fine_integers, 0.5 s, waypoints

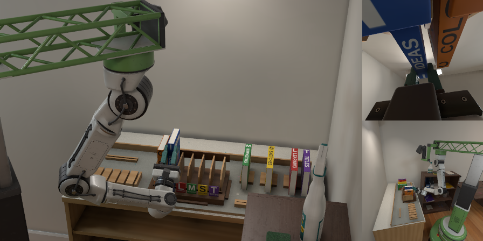R 570 247 205, 51 67 54, -79 61 0, 24. Base. Camera -151 -1291 1260, 39 79 -48, 89 -45 0
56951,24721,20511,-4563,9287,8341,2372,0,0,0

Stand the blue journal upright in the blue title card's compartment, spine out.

57239,25062,16965,-4568,9278,8337,0,3,-4,1
